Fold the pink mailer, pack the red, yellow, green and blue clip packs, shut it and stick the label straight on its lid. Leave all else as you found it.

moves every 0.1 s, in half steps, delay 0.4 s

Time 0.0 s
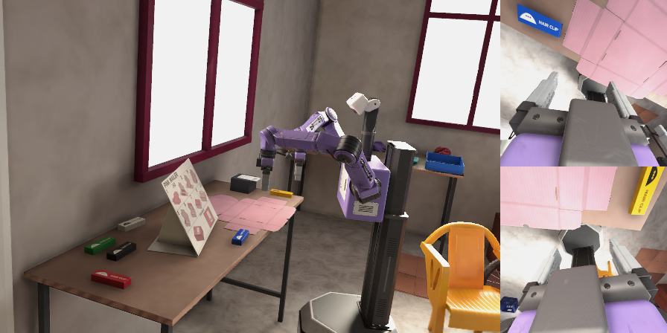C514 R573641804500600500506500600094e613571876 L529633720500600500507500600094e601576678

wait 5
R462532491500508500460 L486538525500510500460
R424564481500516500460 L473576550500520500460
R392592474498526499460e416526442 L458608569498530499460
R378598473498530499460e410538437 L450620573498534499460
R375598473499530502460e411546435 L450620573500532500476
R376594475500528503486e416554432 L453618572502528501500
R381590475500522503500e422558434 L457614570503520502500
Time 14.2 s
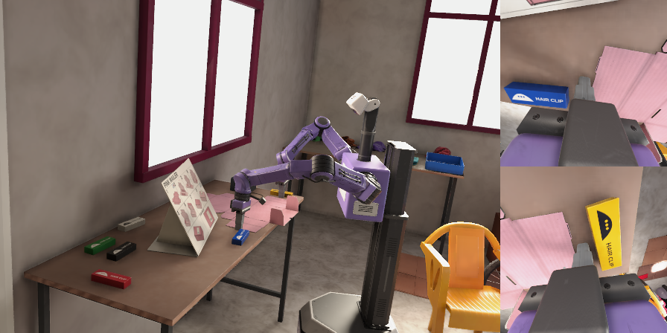C514 R559679839504600508538491592000e608585888 L505679709497600492538508592000e580598682

R500484497e505500504 L502484504
R498476496e508498503 L502476504
R496466492e510494500 L504466508
R494460488e509488494 L505460514
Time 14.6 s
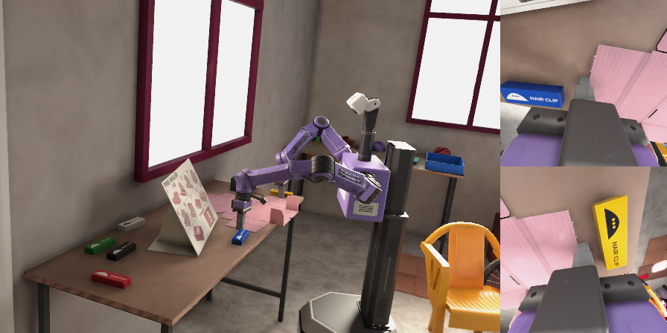C514 R558679837504600508538491592000e607585887 L506679711497600492538509592000e580597682

R492456484e507484490 L507456520
R491456478e502482487 L509456524
R489458472e499482482 L513460530
R487462468e494482478 L512464534
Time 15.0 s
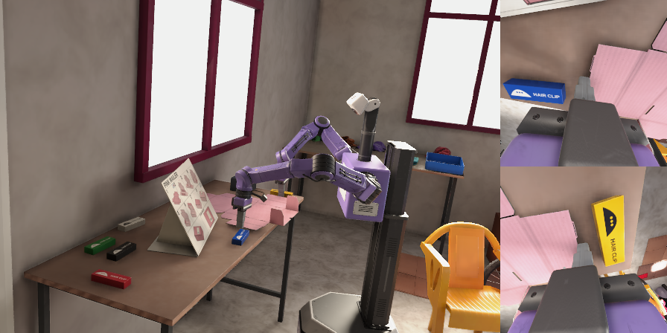C514 R558675837504600508538491592000e608584887 L506675711496600492538509592000e581596682

R485466464e491484476 L514468538
R485472466 L514474535
R495490486 L506492515
R504510511 L496512492
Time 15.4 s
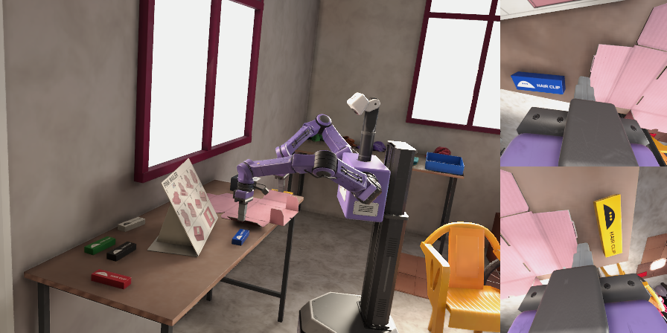C514 R557668834504600509538491592000e608581884 L507668714496600491538509592000e582592683

R511528528 L488530473
R513538532 L486538469
R510544530 L489546472
R511546526e500524523 L491546476
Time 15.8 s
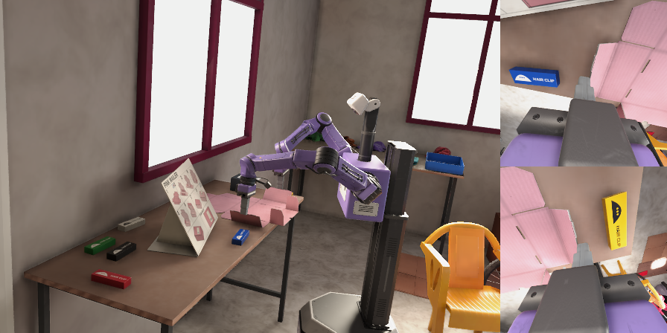C514 R555664830504600508538491592000e608579882 L509664718496600492538509592000e583590684

R509534522e503522522 L491536478500500500500
R510520520 L493522480
L494508485
hold
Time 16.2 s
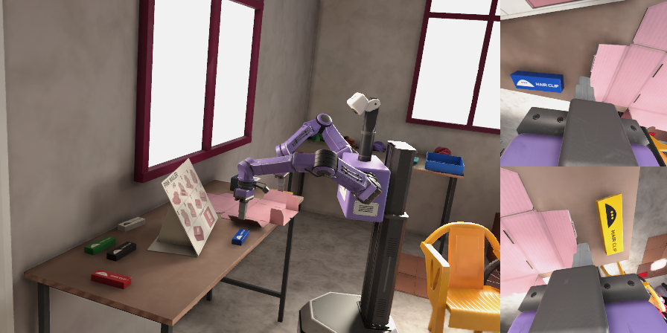C514 R557670835503600508538491592000e609582886 L507670713497600492538509592000e581594683

R502500504
hold
hold
R500500500
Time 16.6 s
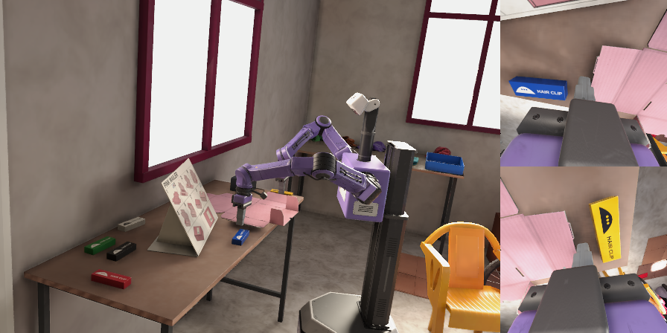C514 R559674838503600508538492592000e610584889 L505674710497600492538509592000e581595682

R479488502 L490488507
R444468505497500500500 L467468520501500498500
R404460501495500504500e466502475 L446460542504500498500
R375470486490500503500e443514462 L438468566505500496500
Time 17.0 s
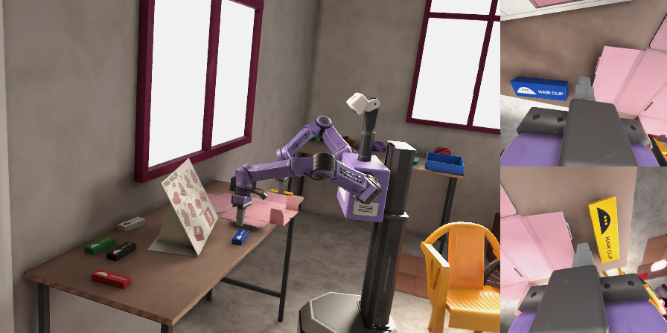C514 R559674839503600508538491592000e610584889 L505674710497600492538509592000e581595682

R370494473489500504500e428524453 L436484585507500498500
R380518463489500504500e424532448 L439496594510500497500
R406528465e436532455 L449508592510500497500
R440524473495500504500 L461522586508500499500
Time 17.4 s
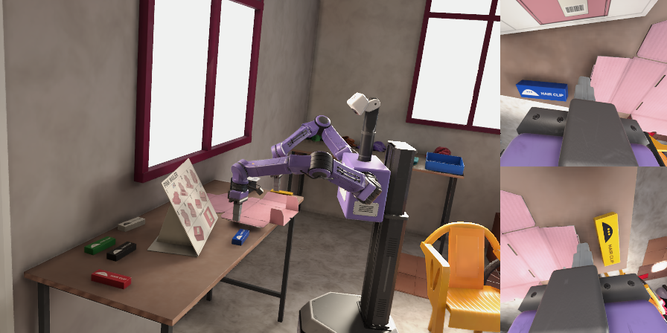C514 R546669838503600506538494592000e605584885 L498669716498600494538507592000e576596690

R468514486 L475526566506500499500
L486522545
L493512522
R498500499
